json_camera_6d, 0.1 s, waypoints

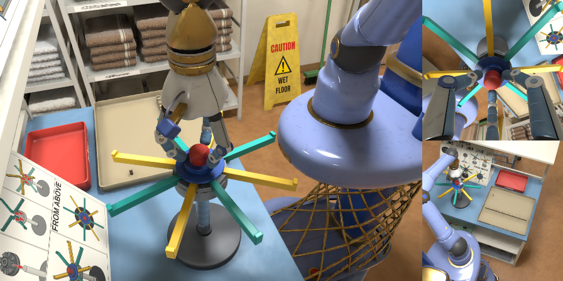R -19 15 507, 3 74 67, -68 -48 56, 40, tips 0 -29 146, 24 14 146, -25 14 146. Base. Camera 585, -2 -75 -66
{"arm": {"position": [-0.019, 0.015, 0.507], "rotation": [-0.733, 0.469, -0.492, -0.679, -0.475, 0.559], "gripper": 0.040, "thumb": [0.000, -0.029, 0.146], "index": [0.024, 0.014, 0.146], "middle": [-0.025, 0.014, 0.146]}, "base": [0.000, 0.000, 0.000]}

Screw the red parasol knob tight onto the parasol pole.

{"arm": {"position": [-0.019, 0.016, 0.507], "rotation": [-0.085, 0.667, -0.740, -0.996, -0.034, 0.083], "gripper": 0.041, "thumb": [0.000, -0.029, 0.146], "index": [0.024, 0.014, 0.147], "middle": [-0.025, 0.014, 0.146]}, "base": [0.000, 0.000, 0.001]}
